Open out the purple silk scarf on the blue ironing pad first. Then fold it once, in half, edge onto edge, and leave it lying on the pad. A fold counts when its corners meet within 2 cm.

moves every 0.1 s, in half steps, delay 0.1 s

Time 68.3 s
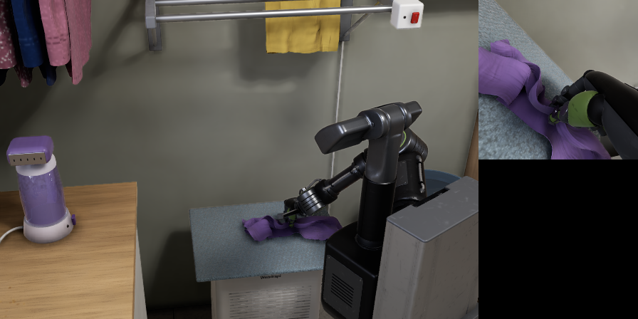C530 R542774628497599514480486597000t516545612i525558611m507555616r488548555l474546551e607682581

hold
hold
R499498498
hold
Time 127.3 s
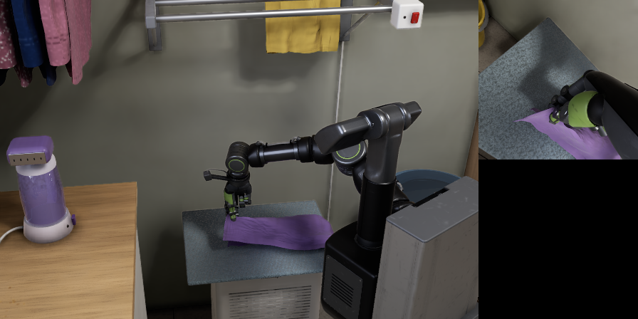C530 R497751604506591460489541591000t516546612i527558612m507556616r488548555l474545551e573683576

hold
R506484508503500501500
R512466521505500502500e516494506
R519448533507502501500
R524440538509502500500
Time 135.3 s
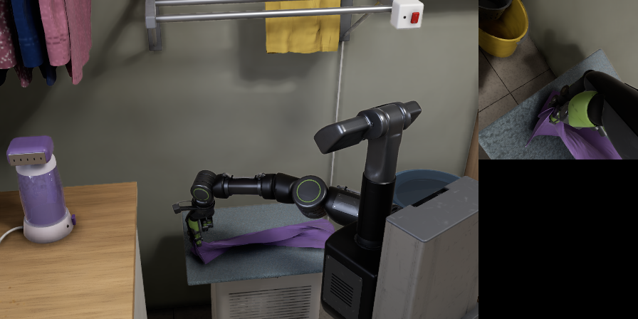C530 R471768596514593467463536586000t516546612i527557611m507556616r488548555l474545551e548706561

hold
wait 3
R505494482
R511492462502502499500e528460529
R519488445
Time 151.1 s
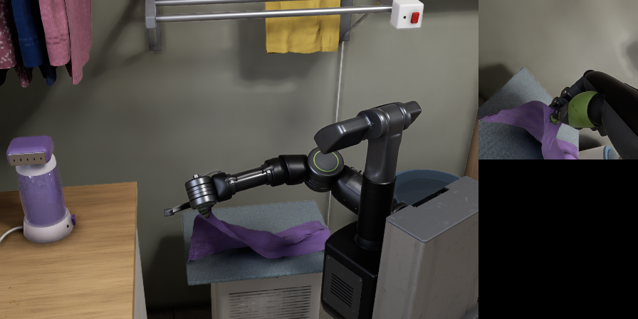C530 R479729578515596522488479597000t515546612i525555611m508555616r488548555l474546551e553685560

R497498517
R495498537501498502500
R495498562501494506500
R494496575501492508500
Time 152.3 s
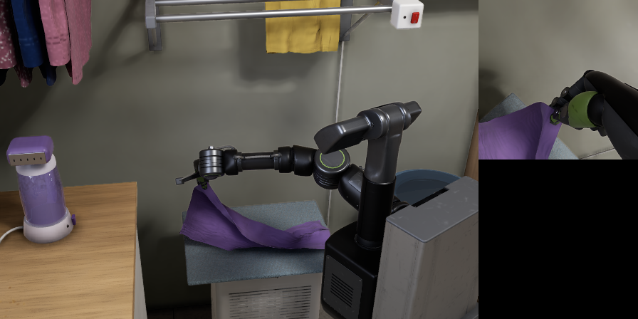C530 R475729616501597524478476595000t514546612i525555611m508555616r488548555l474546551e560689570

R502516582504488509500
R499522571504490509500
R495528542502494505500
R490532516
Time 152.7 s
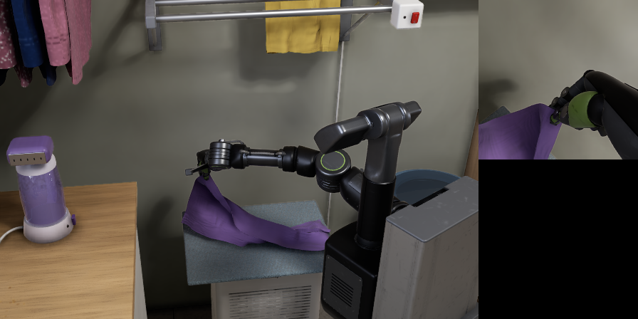C530 R476732632494596526473474593000t514546612i525555611m508555616r488548555l474546551e562694573

R491522500
hold
R500498496
hold
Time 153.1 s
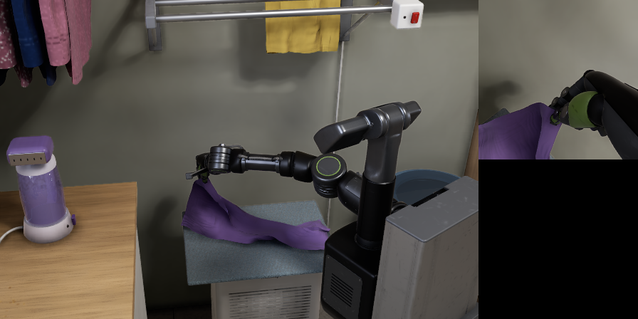C530 R474737636492596526472472592000t514546612i525555611m508555616r488548555l474546551e560697572

hold
hold
hold
hold
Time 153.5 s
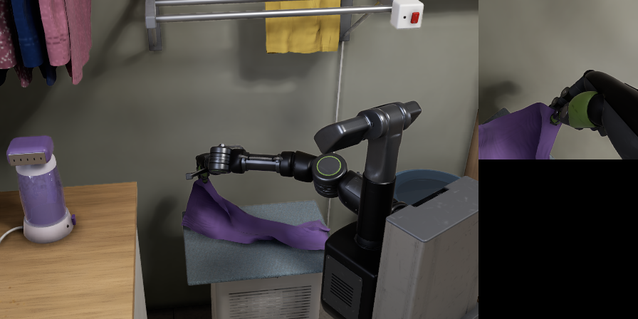C530 R474737635492596527472472592000t514546612i525555611m508555616r488548555l474546551e560697572

hold
hold
hold
hold
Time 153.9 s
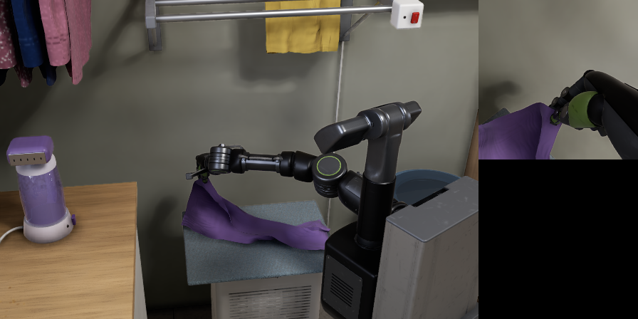C530 R474737635492596526472472592000t514546612i525555611m508555616r488548555l474546551e560697572

R499506483501502502500
R496512467
R495520450503504501500e506498504
R493524440504506500500e500502500
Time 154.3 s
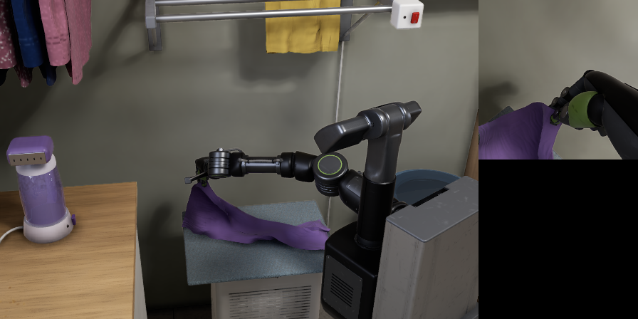C530 R474739631492596527473472592000t514546612i525555611m508555616r488548555l474546551e561696573

R489530432504506500500
R488530433505506502500
R486530434505506502500
R484532435505506502500
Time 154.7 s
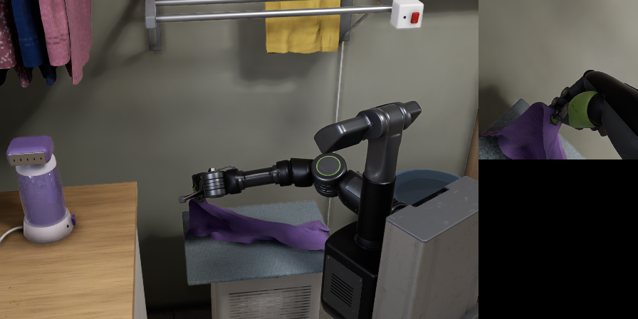C530 R471746618492595531477468592000t514546612i525555611m508555616r488548555l474546551e560696572

R485534437504504500500
R485538437504506500500
R484540439504506500500
R483542442507506501500
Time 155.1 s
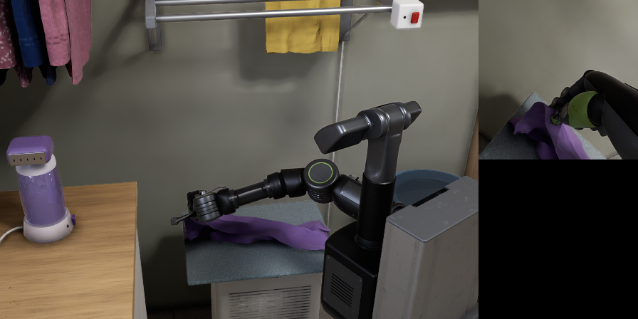C530 R468753606493594534481465592000t514546612i525555611m508555616r488548555l474546551e555698568

R484542444507504501500e468532468
R484542446507504501500e472534467
R487534456505504502500e473532468
R490526467505504502500e481522471
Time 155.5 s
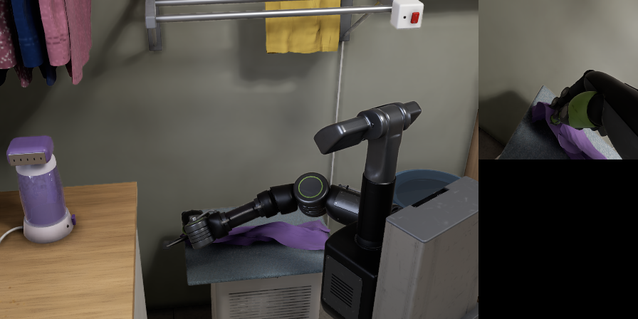C530 R465762595493592539484461591000t514545612i525555611m508555616r488548555l474546551e548704561

R494514483e491516484
R499504492
hold
hold
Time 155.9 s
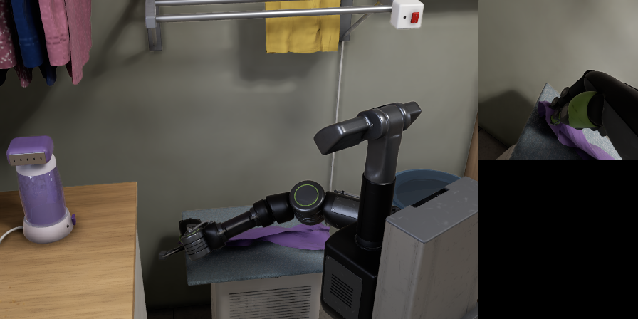C530 R464764592493591540486459590000t514545612i525555611m508555616r488548555l474546551e546708557

hold
hold
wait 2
R506482493492502497500
R512462488484502494500
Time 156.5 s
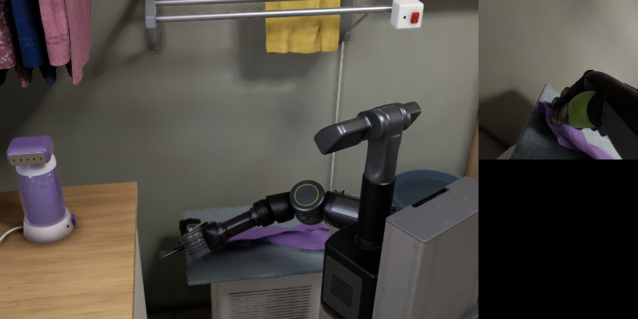C530 R464764592493591540486459590000t514545612i525555611m508555616r488548555l474546551e546708558

R520440480476504491500
R524432476471504489500
R524428471466504487500
R524428471465504485500t509537477
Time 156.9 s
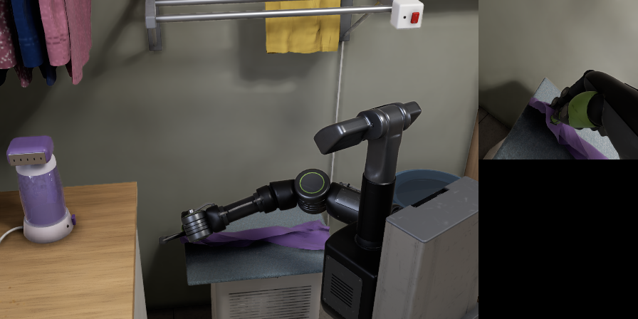C530 R467755588499596527486474595000t514546612i525555611m508555616r488548555l474546551e549700561

R524430471465504485500e511474506
R525434473465504485500e511482504
R522446477468502488500
R519460483476502491500
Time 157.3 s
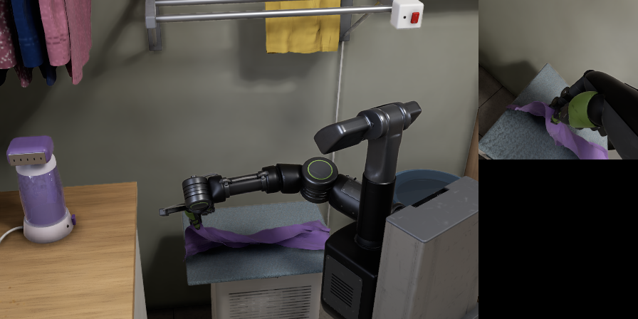C530 R472742583508600506486496599000t514547611i525555611m508556616r488548555l474546551e551694563

R511476491487502495500
hold
R499498498499500498500
R499500498
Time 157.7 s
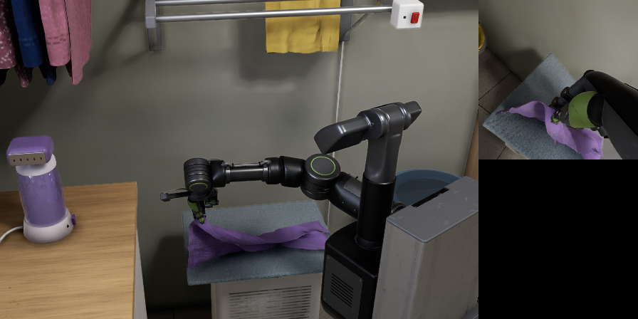C530 R475735579513599491488510599000t513548611i525555611m508557617r488548555l474546551e552692562

hold
hold
hold
hold
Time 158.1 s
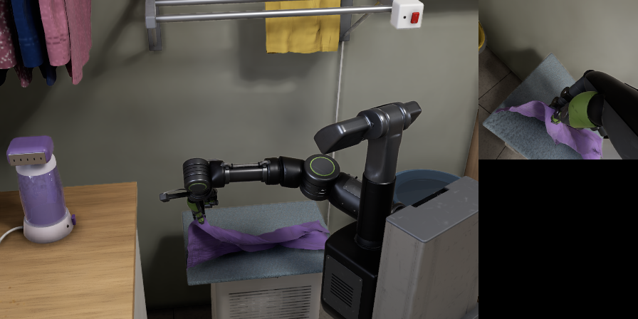C530 R475736579514599491487510599000t513548611i525555611m508557617r488548555l474546551e552692562

hold
hold
hold
hold
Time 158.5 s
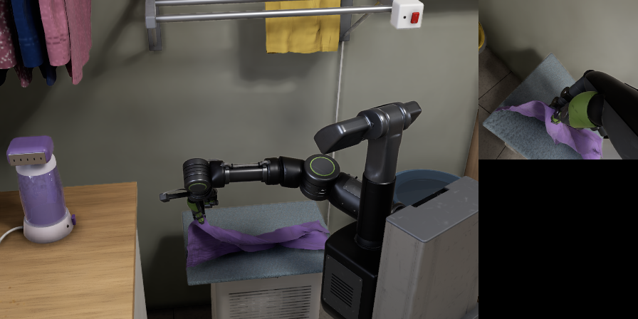C530 R475736579513599491487510599000t513548611i525555611m508557617r488548555l474546551e552692562

hold
hold
hold
hold
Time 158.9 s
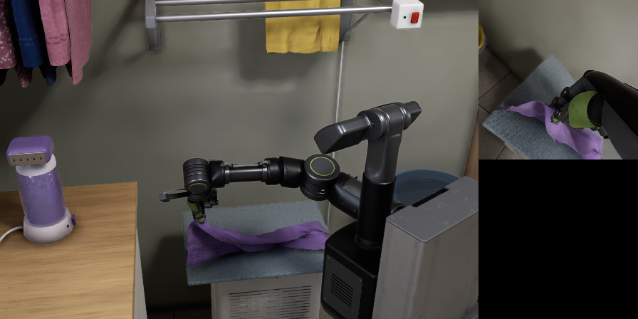C530 R475736579513599491487510599000t513548611i525555611m508557617r488548555l474546551e552692562

hold
R510486507
R520472515
R530454528
R537444534502502499500
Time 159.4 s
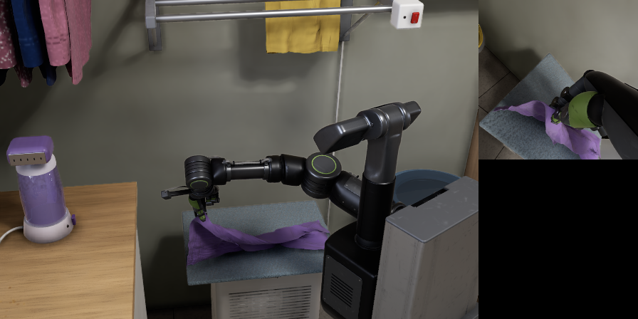C530 R476733581513599492487510599000t513548611i525555611m508557617r488548555l474546551e553690563

R541436537
R543434538502500499500
R542436545503500501500e536480521
R540440550504500500500
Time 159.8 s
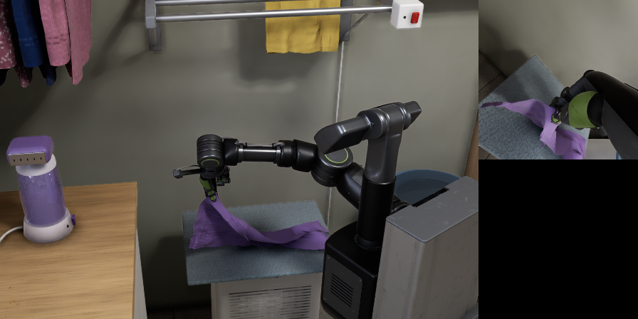C530 R484721589514599493488509599000t513548611i525555611m508557617r488548555l474546551e560684568

R538446555504502500500
R538448560505502502500
R533456564506500504500
R532458567506500504500
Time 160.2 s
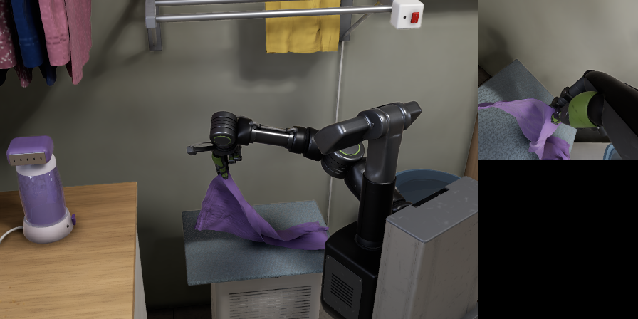C530 R492710600512599496488506599000t513547611i525555611m508557617r488548555l474546551e567681571

R530462566505500502500
R528462562505502502500e514498507
R522470549e509504505
R516478536503500503500
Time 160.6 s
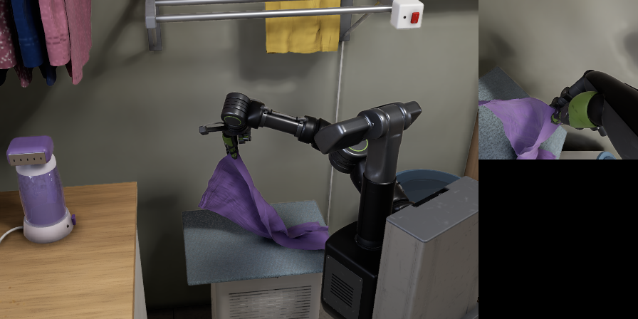C530 R498702614510599499488502599000t513547611i525555611m508557617r488548555l474546551e571679573

R508488518
hold
hold
hold
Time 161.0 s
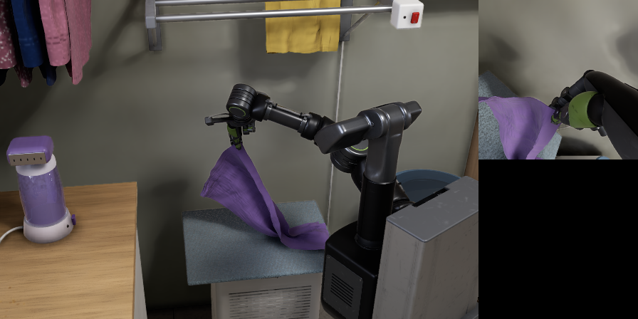C530 R500700619509600501487501599000t513547611i525555611m508557617r488548555l474546551e572679573

hold
hold
R498498496
hold
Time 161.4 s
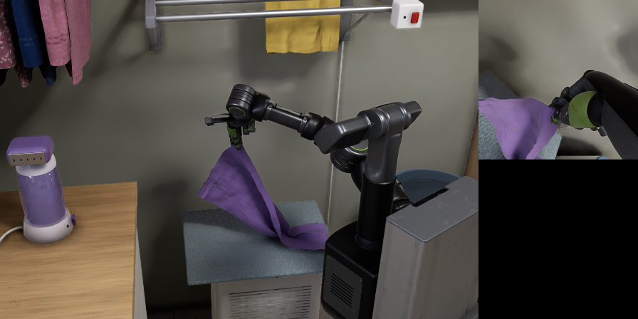C530 R500700619509600501487500599000t513547611i525555611m508557617r488548555l474546551e572679573

hold
hold
hold
hold
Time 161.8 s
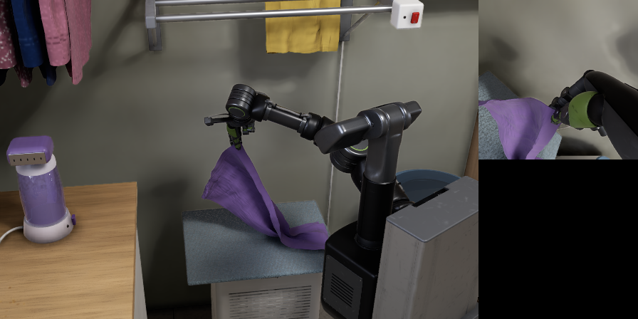C530 R500700619509600501487500599000t513547611i525555611m508557617r488548555l474546551e572679573

hold
hold
hold
hold
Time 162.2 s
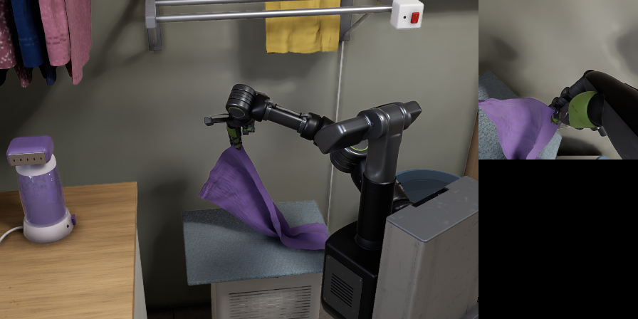C530 R500700619509600501487500599000t513547611i525555611m508557617r488548555l474546551e572679573

hold
hold
hold
hold
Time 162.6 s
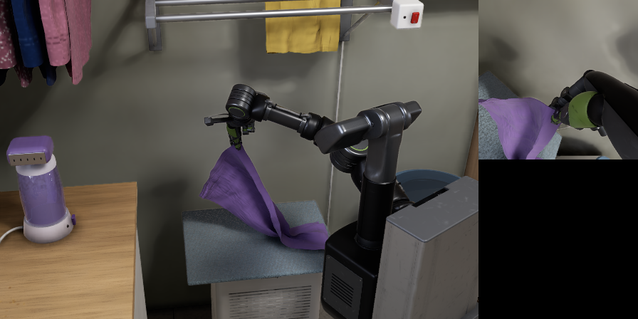C530 R500700619509600501487500599000t513547611i525555611m508557617r488548555l474546551e572679573

hold
hold
hold
R508494494501496502500
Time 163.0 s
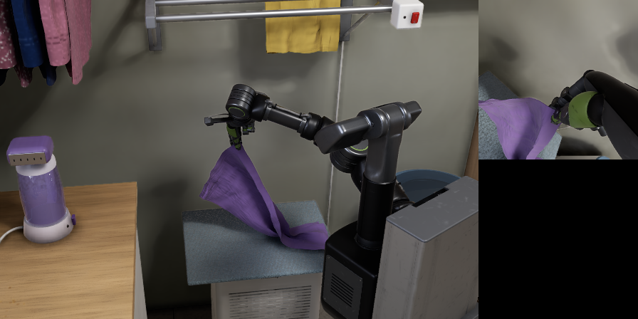C530 R500700619509600501487500599000t513547611i525555611m508557617r488548555l474546551e572679573

R518488492503488503500
R529482491505480506500
R534478489506474508500
R541474488507472510500
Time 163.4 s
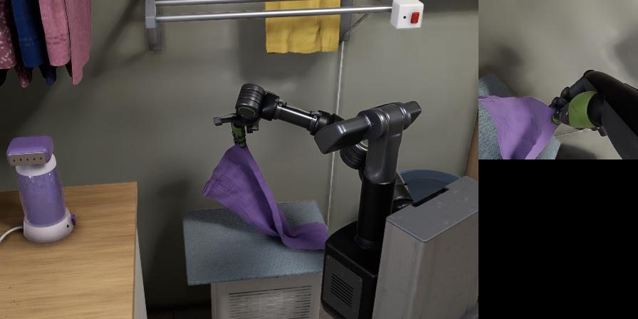C530 R504697618506600504478497597000t513547611i525555611m508557617r488548555l474546551e579678576

R544472487507470510500
R544472487507470510500
R542474486508470507500
R534478489505474506500
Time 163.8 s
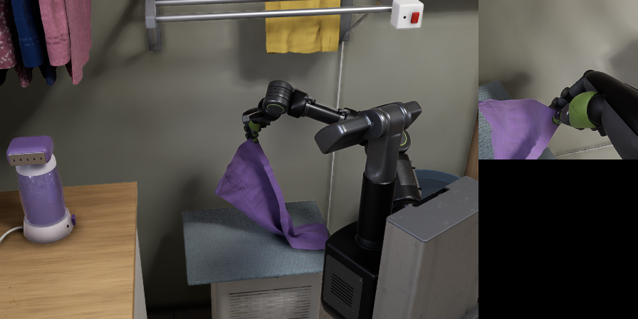C530 R512692616497600510458490590000t511547611i525553610m508557617r488548555l474546551e596679580

R528480490505480506500
R515488495502488504500t512536478
R505496496
hold
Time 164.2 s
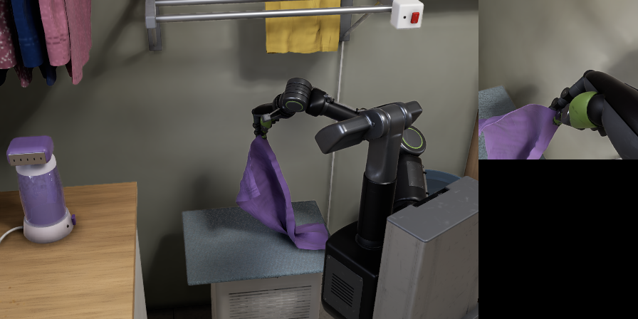C530 R517689615492599512448486584000t509547611i524552610m508557617r488548555l474546551e606681581

hold
hold
hold
R499498498
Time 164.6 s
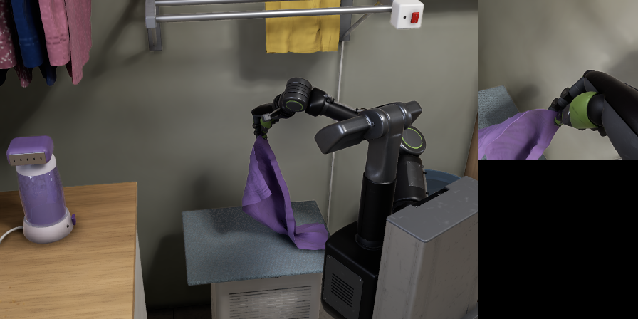C530 R517690614493599511448486584000t508547610i524552610m509558617r488548555l474546551e606681581

hold
hold
R498494496
R498486496e499494503
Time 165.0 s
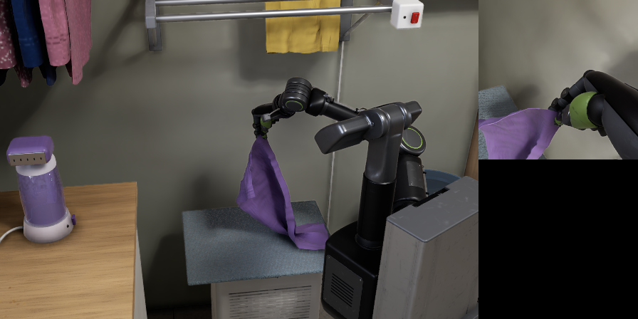C530 R517690615493599511448486584000t508547610i524552610m509558617r488548555l474546551e606681581

R499474498e499482503
R499462498e501468502
R499454498e500458500
R498444496e499450498
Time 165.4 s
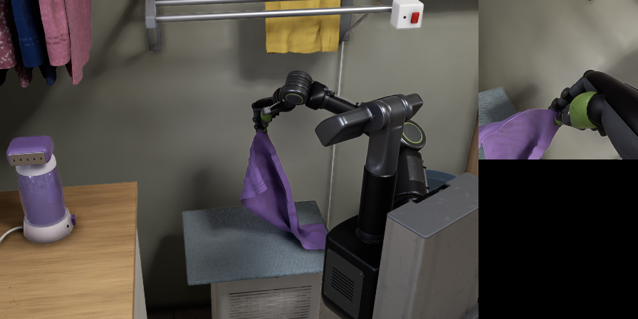C530 R517684615493599511448486584000t508547610i524552610m509558617r488548555l474546551e605677581

R498442496e499450498
R500448496e500452500
R501450497e502454499
R499454498e502456499
